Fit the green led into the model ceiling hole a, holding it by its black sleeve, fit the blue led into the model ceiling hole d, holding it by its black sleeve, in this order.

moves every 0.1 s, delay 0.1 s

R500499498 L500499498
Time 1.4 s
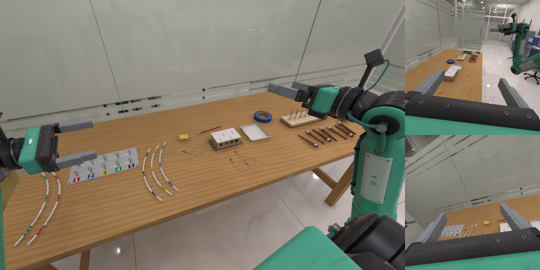C538 R547552366439507579578520559110e606635303 L426576342589508546545511411110e390638253

R497502501498501501500
R493508504493501503500
R488514508489502504500
R484518512485503506500
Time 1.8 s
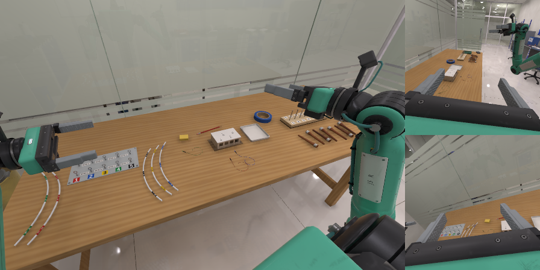C538 R545554368439510579578526557110e606635303 L426576342589508546545510411110e390638253

R483520514483504506500
R483521514483504507500
R483522513483504507500
R482521513483505506500
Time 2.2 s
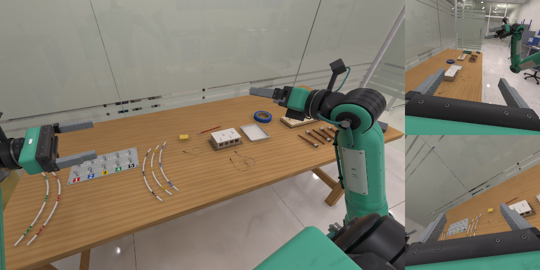C538 R538564374442523578577546544110e607632306 L426576342589508546545510411110e390638253

R482521513483505506500
R483521513483505506500
R483521513483506506500
R483521513484507506500
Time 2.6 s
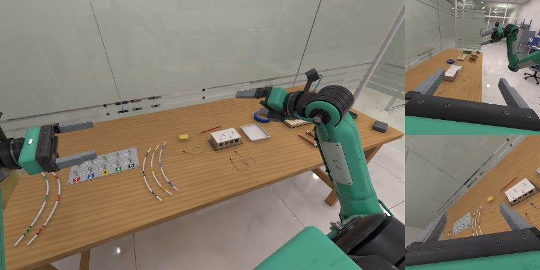C538 R530573380444537574575562525110e606629311 L426576342589508546545510411110e390638253

R483521513484507506500
R483520513484507506497
R483520513484508506500e483499518
R483521513484509505489e480501518
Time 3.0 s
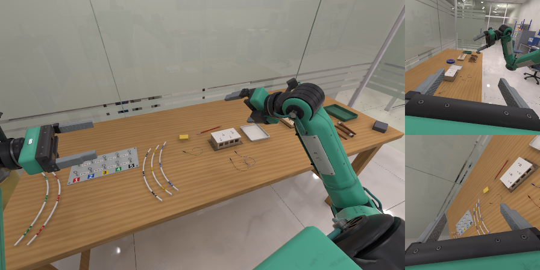C538 R522584387449551569569572498107e601627319 L426576342589508546545510411110e390638252

R483521513484509505500
R483521512484509505492
R483521512485510505500
R483520513485511504492
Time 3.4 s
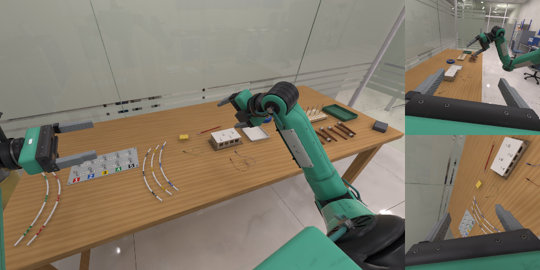C538 R516592393453561563563574475091e595628324 L426576342589508546545510411110e390638252

R483520513485511504500
R483520513486511503492
R483521512486511503500e479499513
R483520512486512503492e485494514
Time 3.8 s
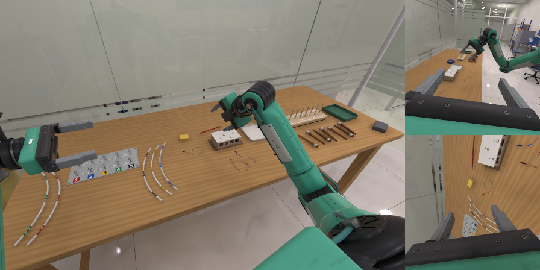C538 R509601399459572556553569450075e585629330 L426576342589508546545510411110e390638252

R483520512486513503500e489490514
R483520513487513502492e489489515
R483520513487513502500e488489515
R483520513487513502492e486490514
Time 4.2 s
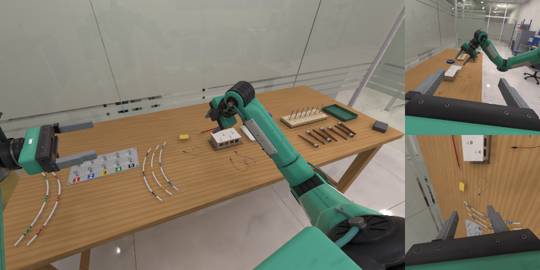C538 R500611405466582546537557426059e578624337 L426575342589508546545510411110e390638252

R483519512487514502500e485489514 L499499499
R484519512488514501492e484489514
R484520512488514500500e478493512
R483520513488514500497e478491513
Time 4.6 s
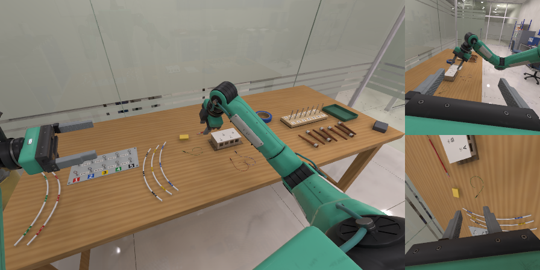C538 R495619411473588538522544413043e574621342 L426576342589508546545510411110e390638252

R482520512489515500500e476491513
R484518513489516499500
R483518512489515499500
R483517512490515499500
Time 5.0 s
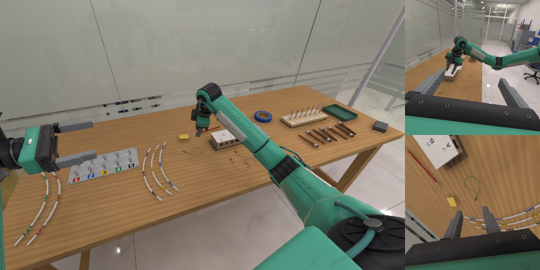C538 R487628417481594527502528404040e564618346 L426576342589508546545510411110e390638252

R483517512490516498500 L500499498
R484516512490516498500
R484515512491516497500
R485515511491516497500
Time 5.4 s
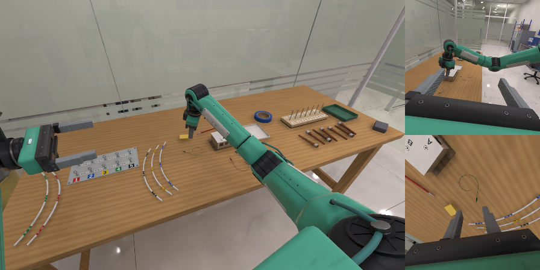C538 R480637423489598514477512403040e546614350 L426575342589508546545510411110e390638252

R485515510491516497500
R486514509491516496500
R490512506493514496500
R496509501495511497500
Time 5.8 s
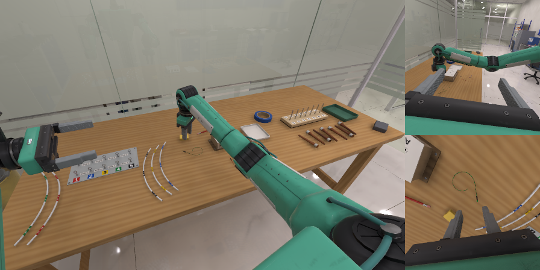C538 R474643427497600503457501410040e533608353 L426576342589508546545510411110e391638252

R501506498498507498500
hold
R501499499500500500500
R500498499
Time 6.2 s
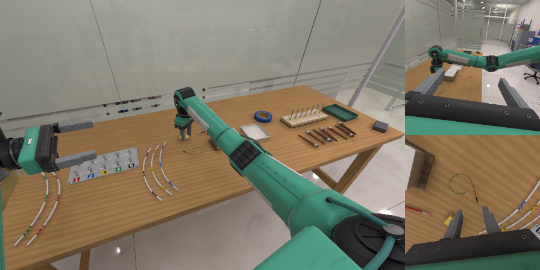C538 R475645427499600501451500413040e531608353 L426575342589508546545510411110e390638252

R499498499500500500484
R499503498
R499510497500499500500
R499517496500497500500
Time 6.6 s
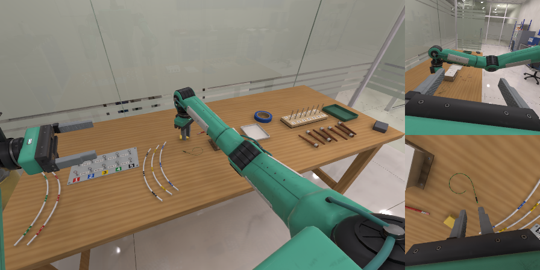C538 R474646427499600501451500413024e531608353 L426576342589508546545510411110e391638252

R498522496500497500500
R498525496500497500500
R497526495500497500500
R498522496501497500500
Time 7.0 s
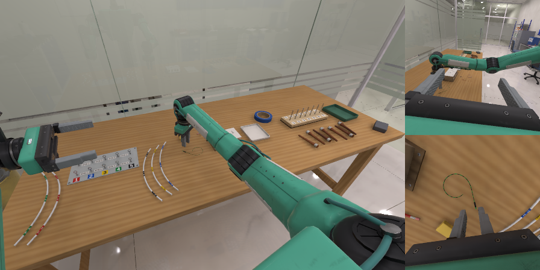C538 R473656426499600500455500411024e531611351 L426575342589508546545510411110e390638252

R498517496
R499510497500499500500
hold
R500499499
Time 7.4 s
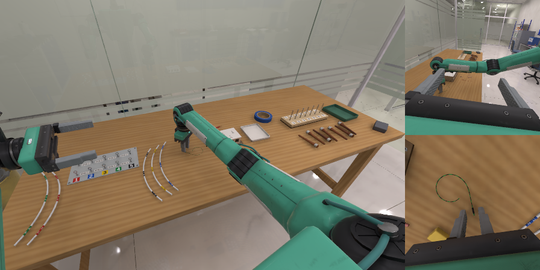C538 R473662425499600501458500409024e530613349 L426575342589508546545510411110e390638252

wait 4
R501497498
hold
R501498498
hold
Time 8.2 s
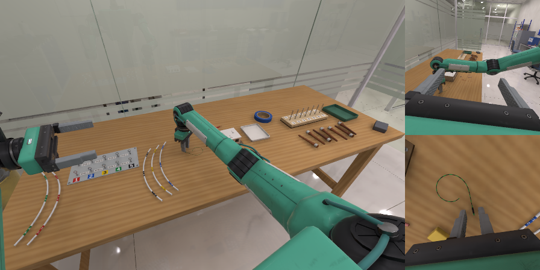C538 R473662424499600501458500409024e530613350 L426575342589508546545510411110e390638252

hold
R500504498500499500493
R501510498
R501510498
R501506499
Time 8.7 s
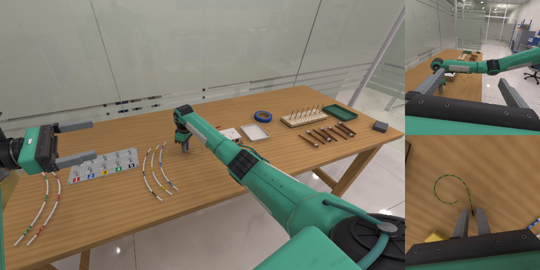C538 R473665424499600500458500409017e530614349 L426575342589508546545510411110e390638252

R500504498
R500504498
hold
R500500499
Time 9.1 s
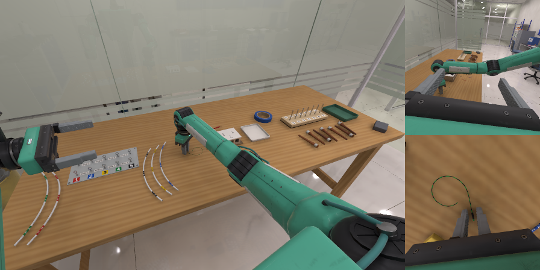C538 R473667424499600501458500409017e530615349 L426575342589508546545510411110e390638252

hold
hold
hold
R500500499500500500483
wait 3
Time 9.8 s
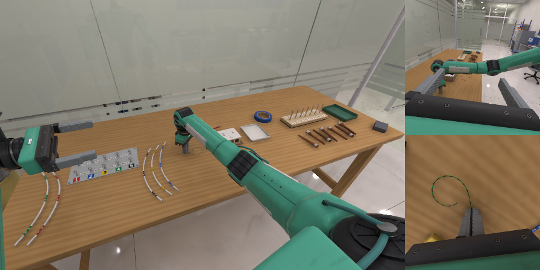C538 R473667424499600501458500409002e530615349 L426575342589508546545510411110e390638252

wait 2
R500487498
R500474498501499499500
R502462500501496495500
R503458500501494490500e493473512
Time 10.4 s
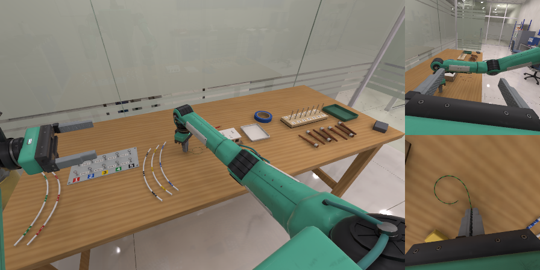C538 R473662424499600501459501409002e531614349 L426576342589508546545510411110e390638252

R504459501502493487500e493466515
R505463501502493486500e491467513
R507468502501492485500e489468510
R508473502502491484500e488468511
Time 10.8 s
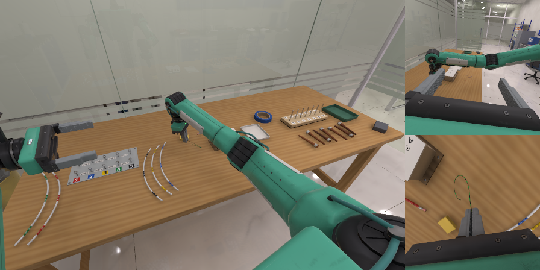C538 R475645425518598505470510405002e529600356 L426576342589508545545510411110e391638252

R509477503502491483500e489470507
R511481504502491483500e488474505
R512485505502491483500e488477503
R514488505503491483500e491479503
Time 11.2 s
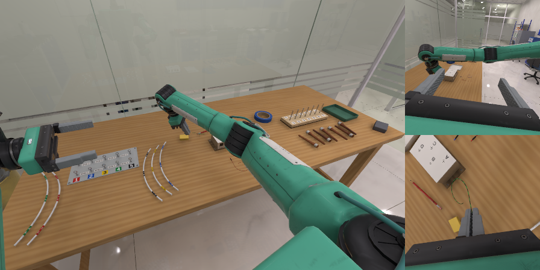C538 R479636427541591511486518403002e526588359 L426575342589508546545510411110e391638252

R515490505503491483500e492482502
R517491506502491483500e493486500
R517494507502491484500e493491500
R518496507502491484500e494491501
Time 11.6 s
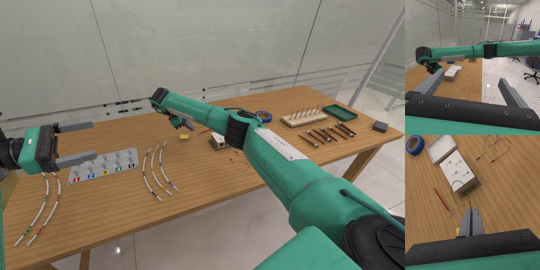C538 R485632431560577521504523403002e525583360 L426576342589508546545510411110e391638252

R519498507503491483500e498492500
R519498507503490483500e496493502
R519500507502490483500e498497500
R519501507502491483500e498498499
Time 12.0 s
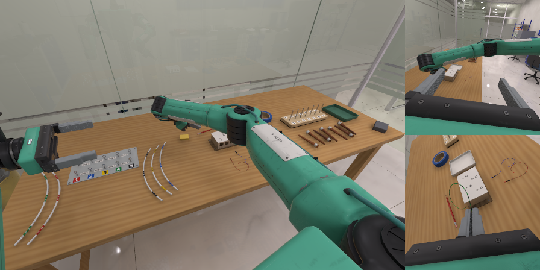C538 R492631434572562531521523405002e526580360 L426576342589508546545510411110e391638252

R519503507502491483500e498499499
R518503507503491484500e498499500
R518505506503491484500e497500500
R517508506502491483500e496505498
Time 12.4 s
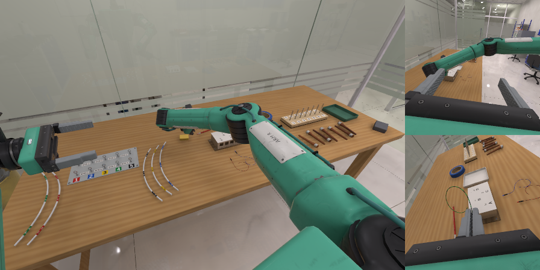C538 R500633437580542543539519410002e527578361 L426576342589508546545510411110e391638252

R515511506502491483500
R513513505502491484500
R512515504503491484500
R510517503503491484500
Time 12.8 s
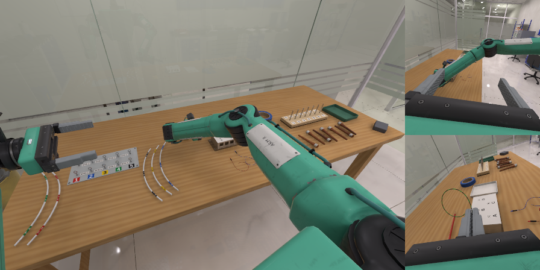C538 R507638441581518556555509417002e527582360 L426576342589508546545510411110e391638252

R507516501502493486500
R504512500501495490500
R502506500501497495500
hold
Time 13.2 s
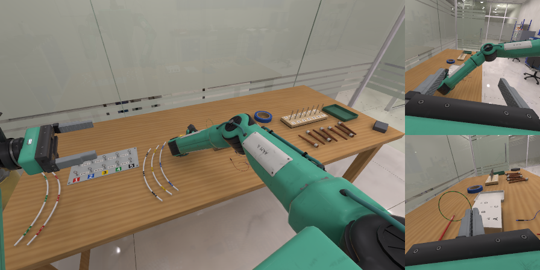C538 R509644442578503563563501422002e526588359 L426576342589508546545510411110e390638252

hold
hold
R505499497
R509499495
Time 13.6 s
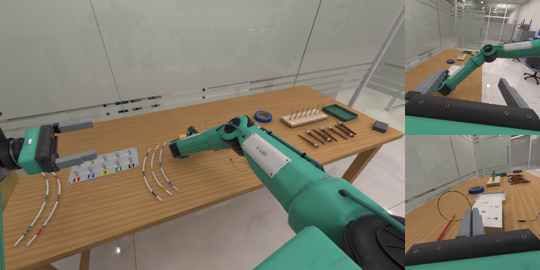C538 R510645442577502564564500423002e526588359 L426576342589508546545510411110e391638252

R514499494
R516499494
R517499494
R515500494
